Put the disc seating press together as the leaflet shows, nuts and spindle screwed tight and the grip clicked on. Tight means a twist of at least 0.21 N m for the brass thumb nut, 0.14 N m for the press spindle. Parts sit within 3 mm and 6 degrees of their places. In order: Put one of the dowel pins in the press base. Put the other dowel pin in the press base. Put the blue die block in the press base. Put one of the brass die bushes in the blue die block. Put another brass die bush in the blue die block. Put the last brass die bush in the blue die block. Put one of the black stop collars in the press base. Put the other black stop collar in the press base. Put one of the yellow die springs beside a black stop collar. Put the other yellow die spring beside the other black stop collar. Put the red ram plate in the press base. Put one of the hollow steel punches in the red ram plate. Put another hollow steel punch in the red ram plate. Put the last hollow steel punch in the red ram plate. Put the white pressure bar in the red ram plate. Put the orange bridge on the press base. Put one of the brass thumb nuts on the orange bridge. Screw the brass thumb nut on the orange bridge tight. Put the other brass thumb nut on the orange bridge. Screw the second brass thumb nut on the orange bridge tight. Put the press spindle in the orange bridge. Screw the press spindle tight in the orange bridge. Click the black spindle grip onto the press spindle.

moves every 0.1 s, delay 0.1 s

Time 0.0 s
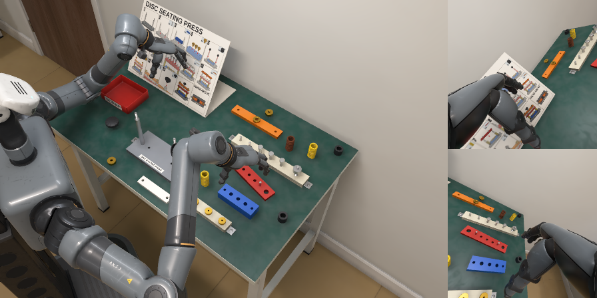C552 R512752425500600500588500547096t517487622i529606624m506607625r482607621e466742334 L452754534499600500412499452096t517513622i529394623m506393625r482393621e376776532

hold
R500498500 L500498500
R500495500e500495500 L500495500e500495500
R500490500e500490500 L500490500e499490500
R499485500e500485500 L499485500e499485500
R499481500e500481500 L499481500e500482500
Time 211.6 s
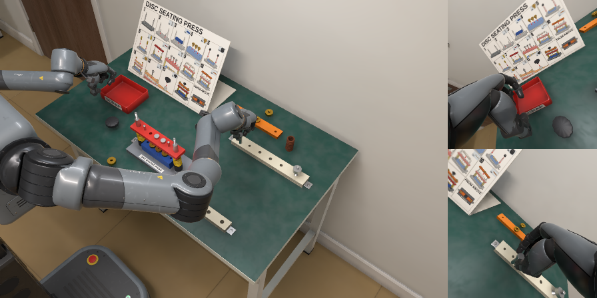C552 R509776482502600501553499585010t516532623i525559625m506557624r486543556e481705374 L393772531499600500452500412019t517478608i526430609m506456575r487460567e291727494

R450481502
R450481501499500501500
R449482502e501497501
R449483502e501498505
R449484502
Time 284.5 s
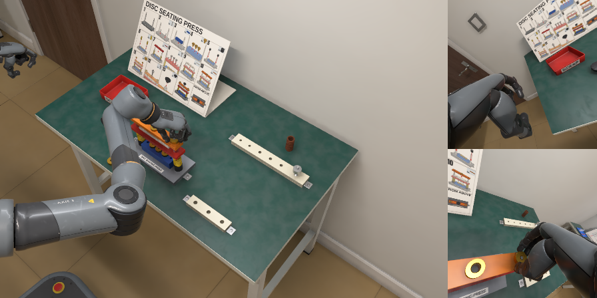C552 R462763466500600499598501518024t513524623i525564624m506565625r486543556e445708370 L326757537500600500452500412019t517478608i526430609m506456575r487460567e243707458

R499500499500500500500t501499500i500502500m500502500
Rt501498500i500502500m500502500
Rt502494500i501509500m500508500r500498504
Rt502491500i501515500m500511500r500497506
Rt502493500i501511500r500498507
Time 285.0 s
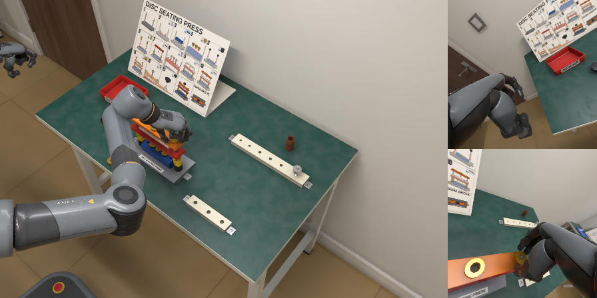C552 R462763465500600499598500518039t515518623i526574625m506573625r487541560e445708370 L326757536500600500452500412019t517478608i526430609m506456575r487460567e243707459

Rt501497500i500504500r500499506
Rr500500504
Ri500499500
Rr500500501
R499500501r500500501
Rt501500500
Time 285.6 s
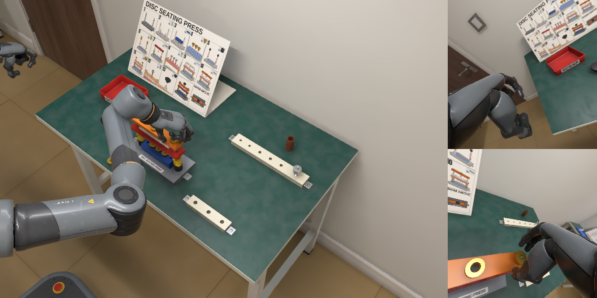C552 R462763465500600499598501518047t516515623i526578625m506578625r487540566e445708370 L326757536500600500452500412019t517478608i526430609m506456575r487460567e243707458

hold
hold
Rt500505500i500495500m500496499
R500500500501500499500t500509500i500496500m500495499r500500499
Rt500501500i500499500m500498500r500500501
R500501499501500499500t500505500i500497500m500497500r500500499
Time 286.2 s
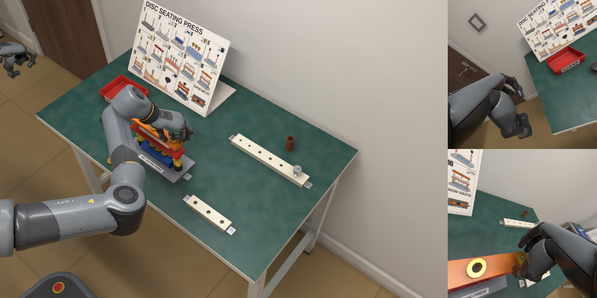C552 R462763466500600500598500518037t517521623i526575625m506574624r487540566e445708370 L326757536500600500452500412019t517478608i526430609m506456575r487460567e243707458

Rt501516497i499490499m500492498r500500498
Rt500503500i500498500m500498500r500500499
Rt500494501i500502501m500503501r500500501
Rt500492501i500505500
Ri500502500
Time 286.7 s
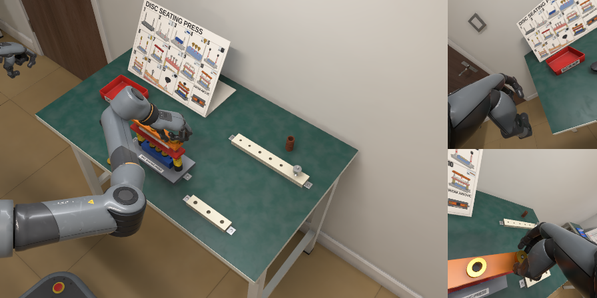C552 R462763466501600501598499518036t517521624i526573625m506573625r487540566e445709370 L326757536500600500452500412019t517478608i526430609m506456575r487460567e243707458

Rt500499500
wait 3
Rt500506500i500495500m500495500
hold
Rt500505500i500495500m500494500
Rt500505500i500495500m500494500
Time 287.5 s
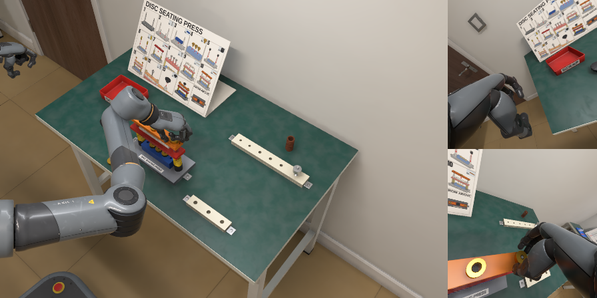C552 R462763466501600501598499518029t517525624i526569625m506569625r487540566e445709370 L326757536500600500452500412019t517478608i526430609m506456575r487460567e243707458

Rt500499500i500495500m500494500
R501500499t500499500i499495500m500499500
Rt500508498i500497499m500496498
Rt502523493i499492497m500490495r500500498
Rt502530490i499489496m500487495r500500497
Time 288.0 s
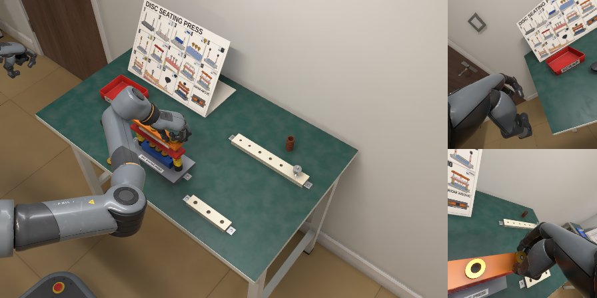C552 R462763466501600501598499518023t517525624i525565625m506566625r487540566e445709370 L326757537500600500452500412019t517478608i526430609m506456575r487460567e243707458

Rt502527491r500500497
Ri499489496m500487495r500500497
Rt502529489i499487496m500485494r500500497
Rt503532487i499485495m500483493r500500497
Rt503536485i499484494m500482492r500500497
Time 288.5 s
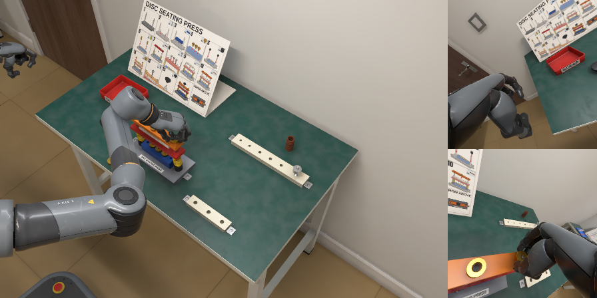C552 R462763466501600501598499518021t517528623i525564624m506565625r487540561e445709370 L326757537500600500452500412019t517478608i526430609m506456575r487460567e243707458

hold
R501499499500504500500r500501497
R501499499500510500500
R501499499500515500500
R501499499500516500500r500501499
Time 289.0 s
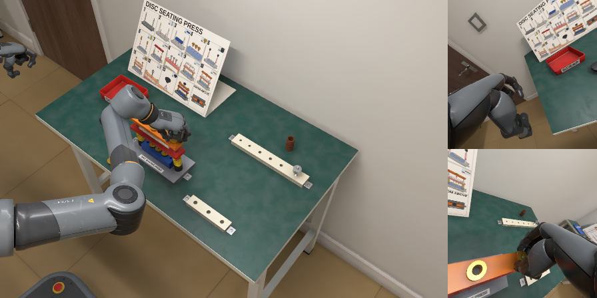C552 R462763466501600501600499509020t516528623i525563624m506566625r487541557e443710373 L326757537500600500452500412019t517478608i526430609m506456575r487460567e243707458

R501499498500517500500
R501499498500517500500t508535485m500480491r500501499
R500499497500514500500
R500499497500510500500
Rt512535485i499486495
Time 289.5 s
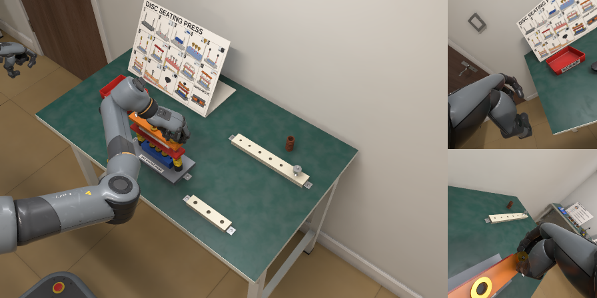C552 R462763466501600501598499482020t511528623i525562624m506567625r486543556e439711379 L326757537500600500452500412019t517478608i526430609m506456575r487460567e243707458

R500499497499503500500
hold
hold
R501499497500504500500
R501499496500507500500t512536484e499497503
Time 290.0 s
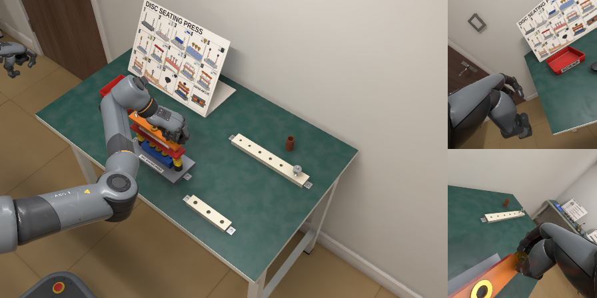C552 R462763466501600500598499479020t513528623i525563624m506566625r486543556e439711380 L326757537500600500452500412019t517478608i526430609m506456575r487460567e243707458

R501499496500507500500
R501499497500506500500
R501499497
Rt513536484i499484494
R501499497500502500500
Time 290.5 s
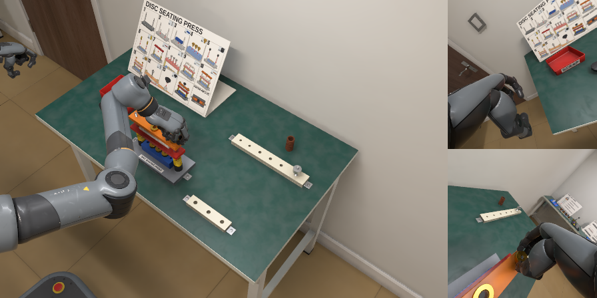C552 R462763466501600500596499471020t514528623i525563624m506565625r486543556e438710381 L326757537500600500452500412019t517478608i526430609m506456575r487460567e243707458

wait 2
R500499499t507520494i499492497m500491496
R500500500t499500500i500499500m500499500
Rt500499500i500501500m500501500
Rt500499500i500502500m500501500
Rt501499500i500502500m500502500
Rt501498500i500502500m500503500
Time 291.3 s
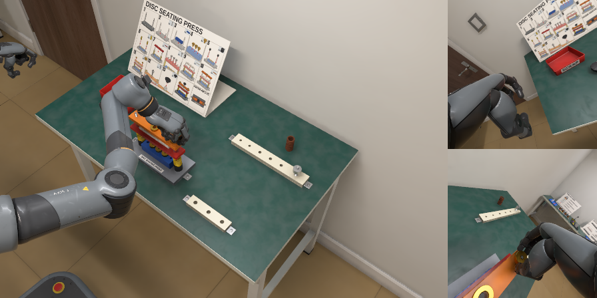C552 R462763465501600500595499470025t513525624i525566624m506567625r486543556e437710382 L326757536500600500452500412019t517478608i526430609m506456575r487460567e243707459

Rt502492499i501509500m500508499r500499504
Rt503489499i501514500m500510499r500499505
Rt502493500i501510500m500508500r500499505
Ri500503500r500499506
Rr500499505
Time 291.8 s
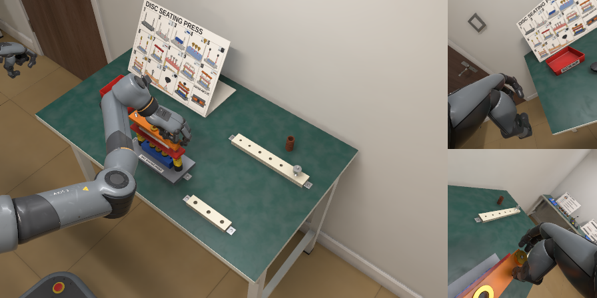C552 R462763465501600500595499470047t516515623i526579624m506578624r487541561e437710382 L326757536500600500452500412019t517478608i526430609m506456575r487460567e243707458

Rt501500500r500499504
R500495500t501503500m500499500
R500489500t501510499i500497500m500496499r500500499
R496482500500499500500t501503500i500499500m500498500r500500501
R489477501500497500500t501510499i500494500m500495499r500500499
